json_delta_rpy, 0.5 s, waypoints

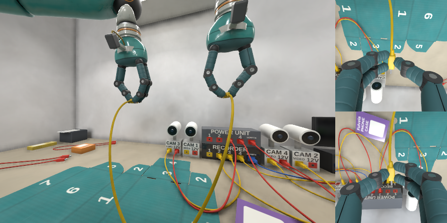R 462 -89 1112, 14 -1 -99, 14 99 1, 6, tips 0 -12 145, 12 12 146, -12 12 146. L 495 145 1104, 13 -2 -99, 14 99 0, 6, tips 0 13 145, 12 -11 146, -12 -11 146. Base. Head 7 0. Camera 195 13 1064, 99 12 0, 12 -99 0

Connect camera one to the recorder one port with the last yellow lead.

{"right": {"position": {"x": 0.4, "y": -2.4, "z": -0.2}, "rotation": {"roll": 0.2, "pitch": 0.2, "yaw": 0.6}, "grip": 0.00, "thumb": {"thumb_x": 0.0, "thumb_y": 18.1, "thumb_z": -9.0}, "index": {"index_x": 0.0, "index_y": -16.8, "index_z": -7.8}, "middle": {"middle_x": 0.0, "middle_y": -15.6, "middle_z": -6.7}}, "left": {"position": {"x": 0.2, "y": -2.3, "z": 0.0}, "rotation": {"roll": 0.2, "pitch": 0.2, "yaw": 0.0}, "grip": 0.00, "thumb": {"thumb_x": 0.0, "thumb_y": -19.1, "thumb_z": -9.1}, "index": {"index_x": 0.0, "index_y": 16.9, "index_z": -8.0}, "middle": {"middle_x": 0.0, "middle_y": 14.4, "middle_z": -6.6}}, "base": {"forward": 14.6, "left": -41.4, "turn_left": -0.5}}
